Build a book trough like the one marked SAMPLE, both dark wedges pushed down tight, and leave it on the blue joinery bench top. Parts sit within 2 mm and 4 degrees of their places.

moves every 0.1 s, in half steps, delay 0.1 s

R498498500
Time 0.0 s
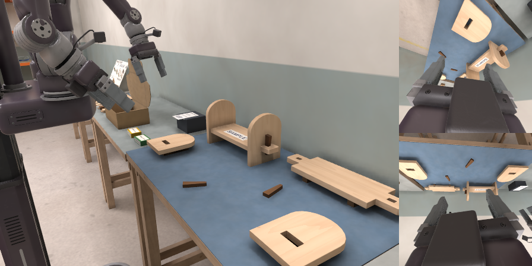C519 R451545432555576535435512575094e412439440 L454547541530594481563495578094e390444541

B500497500
L498498502 B499489501
R500500500 B497477502
B495466503
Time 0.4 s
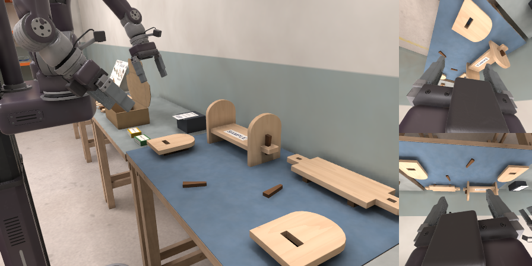C519 R452545430555576534435512575094e413439438 L455547540530593481563496578094e391444540

B494456503
L503498490 B493448504
R501500496 B492441504
B492436505
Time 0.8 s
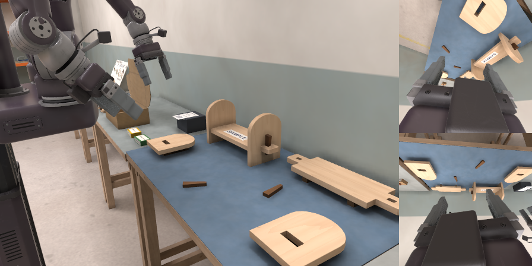C519 R461545409554576535434512575094e422439416 L463547518530594482562495578094e399443518

B492434505
B492433505
B491435505
B492439504
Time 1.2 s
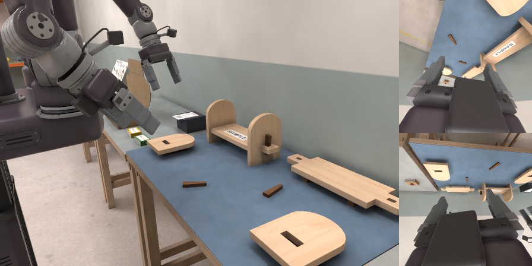C519 R474545384553576536433512574094e434439391 L474547494530594482561495579094e410443493

B493445504
B494452504
B495461503
B496471502
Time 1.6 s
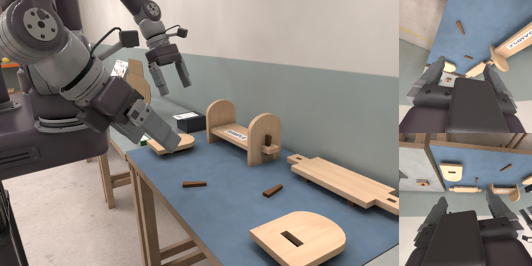C519 R483545366553576537433512573094e443439373 L482547475531594483560495580094e417443474

B497482501
hold
hold
hold
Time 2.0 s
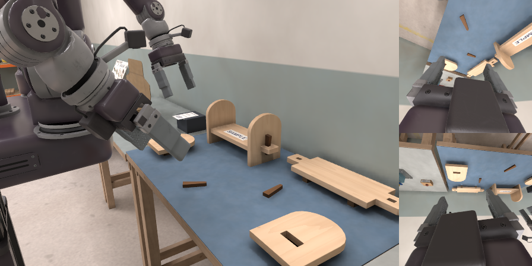C519 R484545362553576537432512573094e445439369 L483547471531594483560495580094e419443470

hold
hold
hold
hold
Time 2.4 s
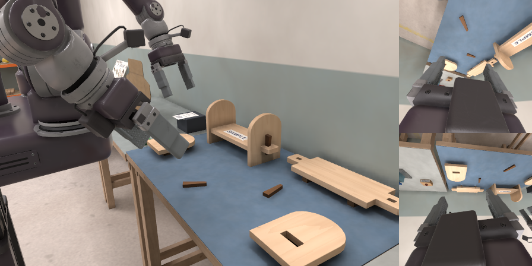C519 R484545362553576537432512573094e445439369 L483547472531594483560495580094e419443470

hold
hold
R498500502 L498502502
R498512500e500512500 L498512500e500512500
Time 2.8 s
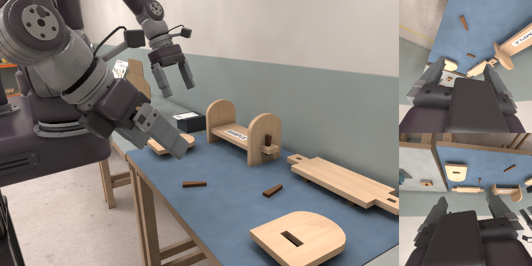C519 R484545362553576537432512573094e445439369 L483547472531594483560495580094e419443470

R500528500e500530500 L500528500e500530500
R500542500e502542498 L500542500e500542500
R500550502e503548492 L500550502e504546501
R498550502e503548492 L498552502e504546501
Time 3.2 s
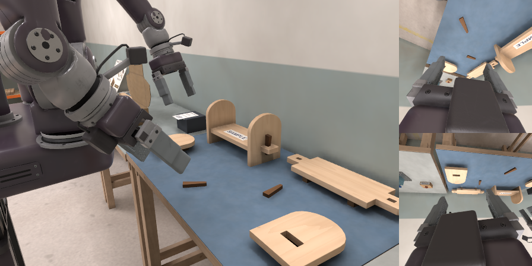C519 R484554362553576537433512573094e445447367 L483556471531594482560495580094e420451470

R498546502e502546498 L498546502e500546500
R498536500e497542510 L498536500e494542499
R498520500e496530515 L498520500e492530497
hold
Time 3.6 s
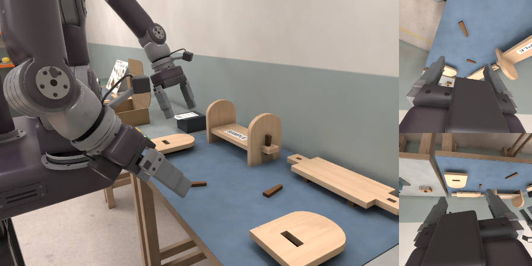C519 R484562362553576537432512573094e445455369 L483564471531594483560495580094e419460470

hold
hold
hold
R500500502498498500495 L502502502502502498477
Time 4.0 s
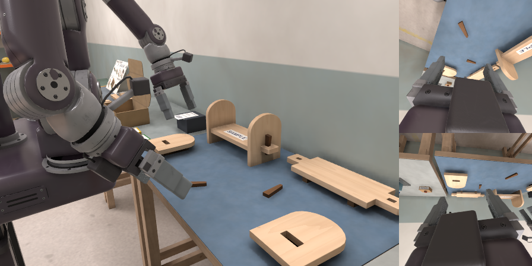C519 R484561362553576537432512573094e445455369 L483563472531594483560495580094e419460470

R499504508494486501500 L514506512509506489500
R498510516488470500490 L527512522519512479475
R497516525480454501500 L537518535532522471500
R498520529474442502494 L545522544542530468500
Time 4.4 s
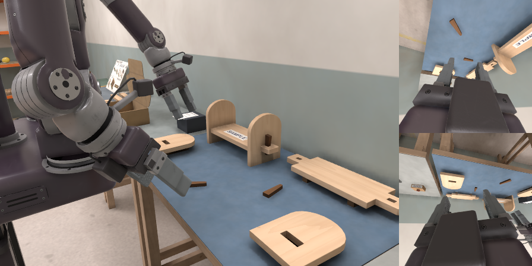C519 R484564365545580540420517557081e446456369 L489566476541591491565477572052e420462470

R500520530470436502500 L541522549549534473500
R500520528470436500495 L533520546554536478500
R502520526472436500500 L528516544556536484500
R505520523471436498496 L524514543559536486497
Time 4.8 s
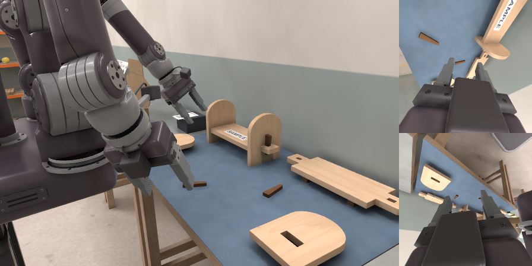C519 R485568370528588539404523516070e449456372 L496570484554584508573449545052e419470469

R511520521471436496500 L524514543559534490500
R513520520473436494496 L524514543562532493500e529524502
R519520518473436492500e512500502 L523514547564528499500e557506506
R522520515472436490500e516508514 L523514549565524501500e561510506
